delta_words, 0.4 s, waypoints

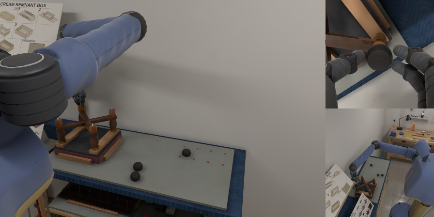R -443 569 1345, 1 100 0, -53 1 85, 47, tips 0 -37 177, 15 32 178, -15 33 178. Base. Camera 801, 0 41 91, 100 -1 0

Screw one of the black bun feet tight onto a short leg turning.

R right 2 away 1 ccw 46 open 4t500499500i500503500m500503500 B500500500
